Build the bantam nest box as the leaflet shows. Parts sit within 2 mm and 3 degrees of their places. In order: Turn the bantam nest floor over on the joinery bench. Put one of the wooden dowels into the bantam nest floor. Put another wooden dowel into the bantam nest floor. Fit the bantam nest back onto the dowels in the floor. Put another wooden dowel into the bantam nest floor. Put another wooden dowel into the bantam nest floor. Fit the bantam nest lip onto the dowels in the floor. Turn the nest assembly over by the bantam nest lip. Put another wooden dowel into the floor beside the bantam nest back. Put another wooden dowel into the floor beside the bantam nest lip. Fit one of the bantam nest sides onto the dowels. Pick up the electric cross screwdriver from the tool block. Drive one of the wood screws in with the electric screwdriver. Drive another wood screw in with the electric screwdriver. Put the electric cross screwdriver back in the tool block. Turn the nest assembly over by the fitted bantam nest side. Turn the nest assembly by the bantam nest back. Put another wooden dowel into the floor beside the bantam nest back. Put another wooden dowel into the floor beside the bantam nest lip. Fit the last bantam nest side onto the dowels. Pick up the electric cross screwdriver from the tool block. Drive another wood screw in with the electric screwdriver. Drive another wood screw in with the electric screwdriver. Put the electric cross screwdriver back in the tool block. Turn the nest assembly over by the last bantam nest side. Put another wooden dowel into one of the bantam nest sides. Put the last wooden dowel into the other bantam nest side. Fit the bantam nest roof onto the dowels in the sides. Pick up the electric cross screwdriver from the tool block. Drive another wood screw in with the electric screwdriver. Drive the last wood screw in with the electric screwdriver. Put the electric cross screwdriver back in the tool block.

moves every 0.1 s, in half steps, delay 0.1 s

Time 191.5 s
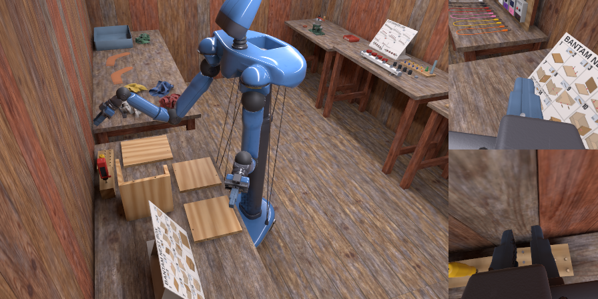C536 R326750645429566477468499595020e431758677 L513742483477527407403500524000e539778599

R500540500e498540499 L502540501e500540500
R500538500e498540499 L500538500e500540500
R500536500e498538499 L500538500e501540498
R500538500e498538499 L500538500e500540500
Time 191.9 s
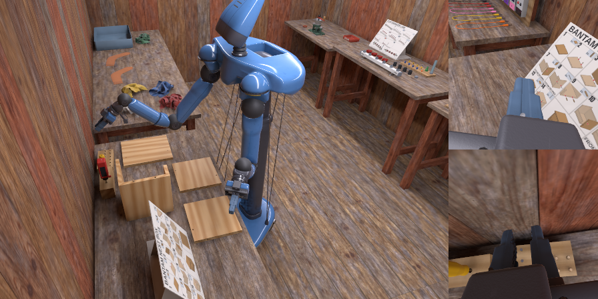C536 R326759645429566477468499595020e431767677 L513751483477527407403500524000e539787599

R500538500e500540500 L500538500e500540500
R502538501e498538499 L500536500e501540498
R502536501e498538499 L500536500e499540497
R500530500e494536498 L500530500e498540493
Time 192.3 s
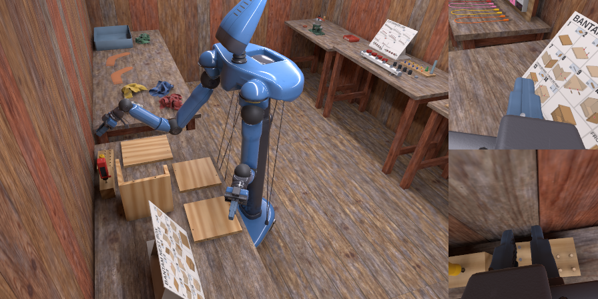C536 R326768645429566477468499595020e431776677 L513759483477527407403500524000e539796598

R500518500e494524498 L500518500e499530491
Le499512496
L502500501
hold
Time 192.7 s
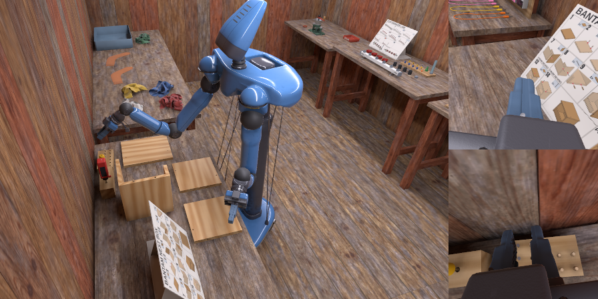C536 R326771645428566477468499595020e430779677 L513762483477527406403500524000e539799597

hold
hold
R492526497504500487500
R484554497509500473500
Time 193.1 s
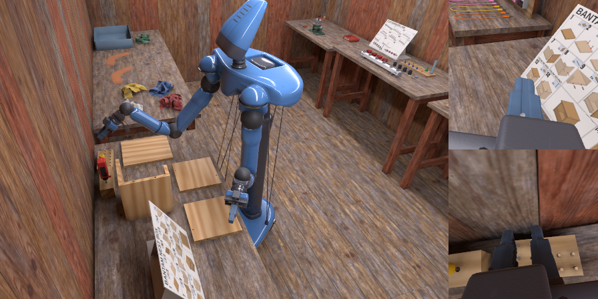C536 R326772645429567477468499595020e429778677 L514763483477527407403500524000e539799597

R480570496511500468500
R481576494512502464500
R483572494512502464500
R485566495510500465500
